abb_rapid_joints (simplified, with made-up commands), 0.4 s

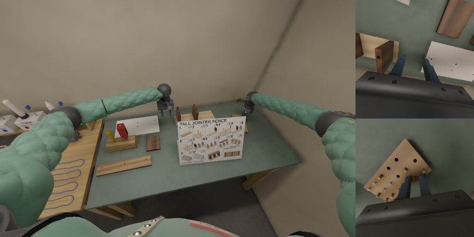R joints 68 40 -95 53 87 -65 -46, 933 -483 47, -1 0 -100, 87 -50 -1, 22. L joints 62 34 -79 90 -113 85 -111, 817 131 161, 0 0 -100, -26 97 0, 45. Torso joints 901. Base. Camera 149 3 859, 67 5 -74, 7 -100 0
T_ROB_R: MoveAbsJ [67.8,39.5,-94.6,52.7,87.4,-64.6,-45.9], v10, fine, tool0;
T_ROB_R: g_MoveTo 22.0;
T_ROB_L: MoveAbsJ [61.8,34.1,-78.5,89.7,-113.4,84.6,-110.8], v10, fine, tool0;
T_ROB_L: g_MoveTo 44.8;
Set_torso [901.3];
Set_base [0.0,0.0,0.0];

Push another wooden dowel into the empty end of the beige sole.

T_ROB_R: MoveAbsJ [67.8,39.8,-94.8,53.3,86.7,-64.1,-45.1], v10, fine, tool0;
T_ROB_R: g_MoveTo 0.0;
